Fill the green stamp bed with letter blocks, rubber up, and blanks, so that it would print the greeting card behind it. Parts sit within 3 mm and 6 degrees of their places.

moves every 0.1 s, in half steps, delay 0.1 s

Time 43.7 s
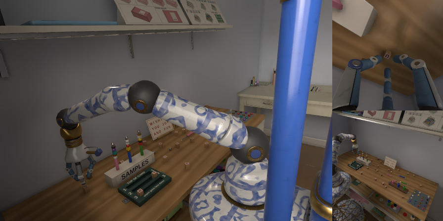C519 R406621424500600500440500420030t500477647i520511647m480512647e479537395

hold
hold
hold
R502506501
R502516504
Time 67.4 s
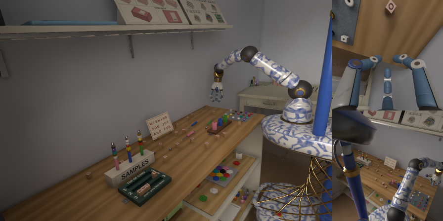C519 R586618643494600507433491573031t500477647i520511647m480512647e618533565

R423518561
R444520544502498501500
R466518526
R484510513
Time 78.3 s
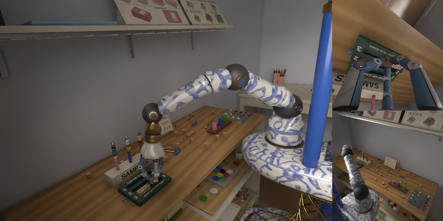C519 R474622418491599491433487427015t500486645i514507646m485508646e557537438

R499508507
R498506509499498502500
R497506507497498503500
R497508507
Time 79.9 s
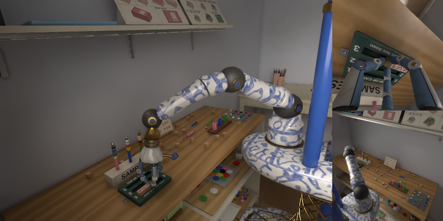C519 R472629420489599488434484426015t500486645i514507646m485507646e555539440

R500502500
hold
Rm512497494
hold
hold
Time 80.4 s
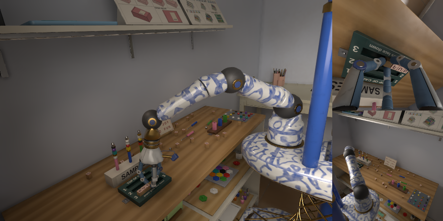C519 R472629420489599488434483426015t500486645i514507646m485507645e555540440

Rt500501500i494498498m506499498
Rt500499500i499500500m500500501
Ri501501500m499500500
Rt500498500i501501500m499501500
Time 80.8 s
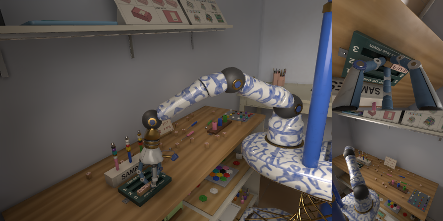C519 R472629420489599488434483426017t500485645i515507646m484507646e555540440

Rt500498500i502501499m499501499
Rt500497500i502502499m498502499
Rt500496500i503502500m497502500
hold
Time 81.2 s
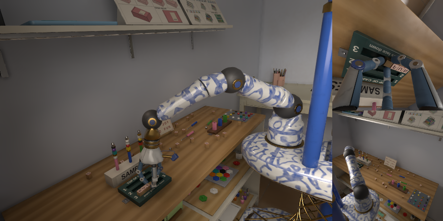C519 R472629420489599488434483426023t500482645i518509646m482509645e555540440

Rt500496501i502502501m498502501
Rt500497501
R500494500t500497501i501502500
R502486501t500498501i501501500m499501500
R504472508500502500500
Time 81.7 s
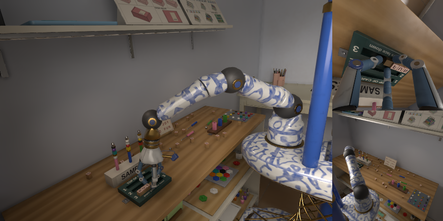C519 R472629420489599488434483426029t500478646i519511646m480511646e555539440

R510456523500506500500
R518450551500514500500
R529454585500522500500
R537466610501526498500
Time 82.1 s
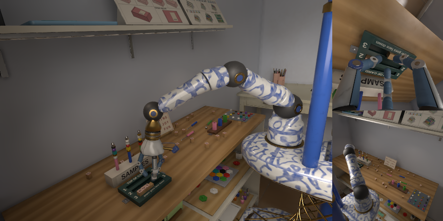C519 R475620427487599489429483431030t500477647i520512646m479511646e560529444

R540476622501528498500e535446536
R539484624501530498500
R541486625501530498500
R541490625503530497500
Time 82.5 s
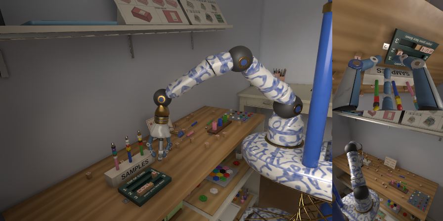C519 R483615452485599492417483447031t500477647i520512646m479511646e567519453

R542492624501530496500
R540494622500528497500
R541494625501528498500
R541494625501530498500e509490533
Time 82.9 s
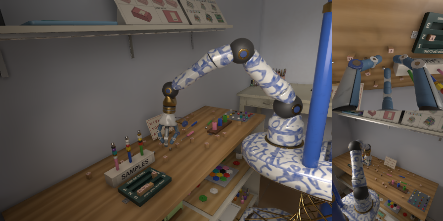C519 R492614478485599495407484466031t500477647i520512646m479511646e571514462

R541496625501530498500
R541498625501528498500
R541498625501528498500
R541498625501528498500
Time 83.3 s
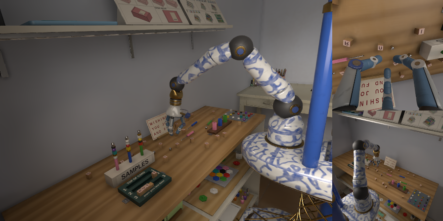C519 R501613504485599498402485486031t500477647i520512646m479511646e573513470

R542500624500530497500
R542500624500530497500
R539500624501528498500e488518544
R539502624501528498500
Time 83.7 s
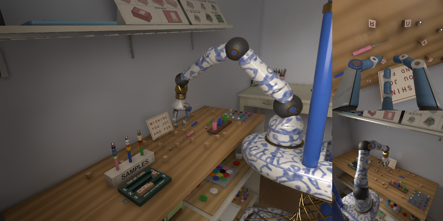C519 R510613530487599501401487507031t500477647i520512646m479511646e571516481

R541502625501530498500
R542502626501530498500
R542504624500528500500
R539506624500528500500
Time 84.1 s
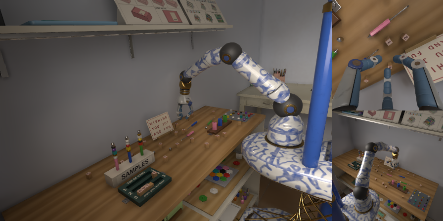C519 R518614556489599503405488527031t500477647i520512646m479511646e569522494

R541506625501530498500
R539508624501530498500e497560574
R540510622502528501500e501566578
R540516622502528501500
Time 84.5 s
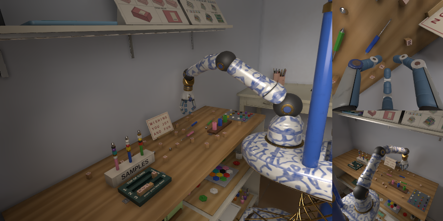C519 R527615582491599505412489547031t500477647i520512646m479511646e569535510

R540522619501528498500
R531526599500524500500
R521524566502516501500
R511514534502510501500
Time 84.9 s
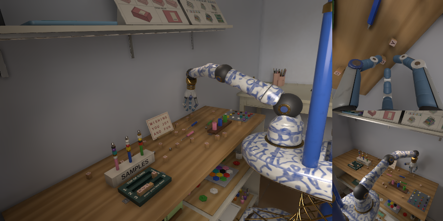C519 R535620604492600506422490562031t500477647i520512646m479511646e574552527

R504506514
R499502504502500501500
hold
hold
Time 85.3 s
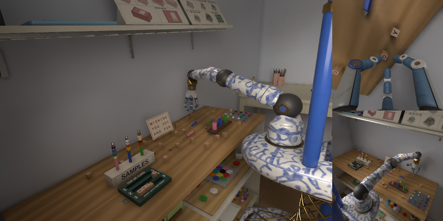C519 R536621607492599507424489564031t500477647i520512646m479511646e575554529

hold
R503506500
R508514499500502500500
R513524497
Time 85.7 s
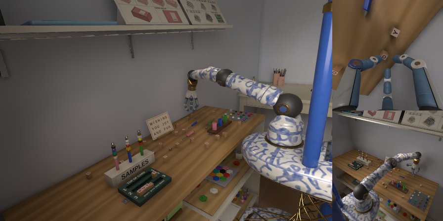C519 R537623607492599507424489565031t500477647i520512646m479511646e575554528

R514530498500504500500
R508530499
R503526500
R500520500
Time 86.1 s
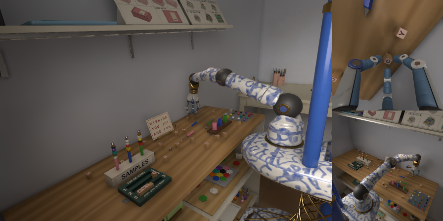C519 R538629607492599507426489566031t500477647i520512646m479511646e574554528

R499514502
hold
hold
hold
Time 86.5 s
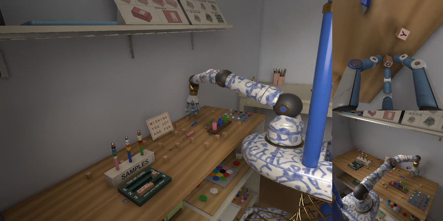C519 R538631607492599507426489566031t500477647i520512646m479511646e574555528

Rt500506500i496497500m504498500
Rt500511500i491495500m509495500
Rt500511500i490494500m510495500
Rt500505500i496498500m506497500
Rt500501499i497499498m502499498
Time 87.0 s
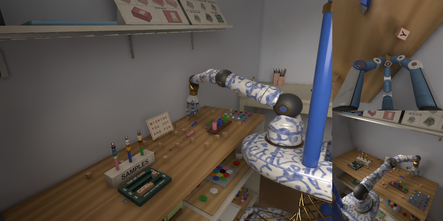C519 R538630607492599507426489566017t500486647i515508648m484508647e574555528

Rt500504497i493497496m507497496
Rt500508496i488494494m511495494
Rt500508496i488494494m512494494
hold
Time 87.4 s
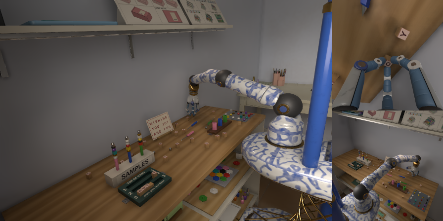C519 R538630607492599507426489566014t500488646i514507647m485508646e574555528

hold
R500492500i488495494
R500482497m512495494
R501464493500504500500
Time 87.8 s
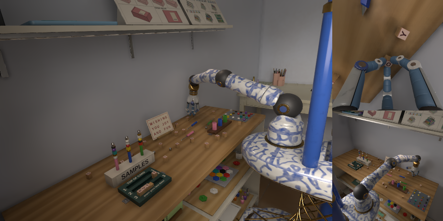C519 R538630607492599507426489566014t500488646i514507647m485507646e574554528

R500448484500508500500
R504438460500518500500
R507440431498526499500
R508450407498532499500e477406404
